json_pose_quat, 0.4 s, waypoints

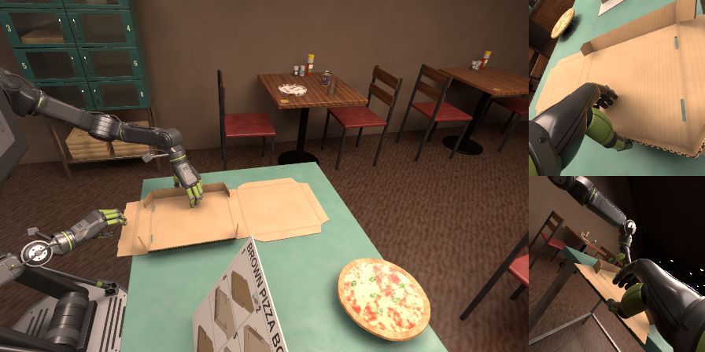R 310 -27 37, 52 44 -73, 56 48 68, 31, tips 15 25 124, 21 70 125, 4 72 125, -12 73 122, -28 75 109. L 530 101 23, -10 11 -99, -57 81 14, 83, tips 13 4 124, 21 -97 125, 3 -91 124, -12 -88 122, -27 -90 109. Base. Camera 597 -790 742, 21 79 -58, 97 -22 4
{"right": {"position": [0.310, -0.027, 0.037], "rotation": [0.154, 0.389, 0.846, 0.332], "gripper": 0.031, "thumb": [0.015, 0.025, 0.124], "index": [0.021, 0.070, 0.125], "middle": [0.004, 0.072, 0.125], "ring": [-0.012, 0.073, 0.122], "little": [-0.028, 0.075, 0.109]}, "left": {"position": [0.530, 0.101, 0.023], "rotation": [0.031, 0.300, -0.951, -0.065], "gripper": 0.083, "thumb": [0.013, 0.004, 0.124], "index": [0.021, -0.097, 0.125], "middle": [0.003, -0.091, 0.124], "ring": [-0.012, -0.088, 0.122], "little": [-0.027, -0.090, 0.109]}, "base": [0.000, 0.000, 0.000]}

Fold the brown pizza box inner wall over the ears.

{"right": {"position": [0.327, -0.022, 0.002], "rotation": [0.154, 0.381, 0.843, 0.347], "gripper": 0.037, "thumb": [0.015, 0.021, 0.124], "index": [0.021, 0.073, 0.125], "middle": [0.003, 0.073, 0.125], "ring": [-0.012, 0.074, 0.122]}, "left": {"position": [0.524, 0.103, 0.009], "rotation": [0.042, 0.299, -0.950, -0.085], "gripper": 0.068, "thumb": [0.015, -0.001, 0.125], "index": [0.021, -0.092, 0.126], "middle": [0.004, -0.092, 0.125]}}
